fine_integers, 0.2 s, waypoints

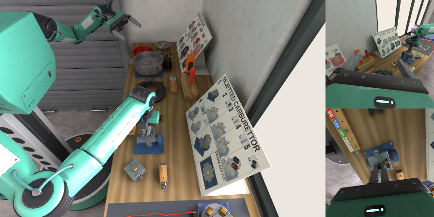R 595 -108 130, 0 0 -100, 100 -7 0, 8. L 474 349 361, 80 -55 -23, -59 -77 -23, 110. Base. Camera 694 -529 764, -4 66 -75, 100 6 0
59545,-10804,12966,-22953,-21422,26,808,47418,34930,36087,21039,-9320,17894,11000,0,0,0

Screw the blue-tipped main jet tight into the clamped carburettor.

59667,-10684,12982,-27781,-14606,-15,583,47459,34974,36036,21029,-9317,17909,11000,11,11,2
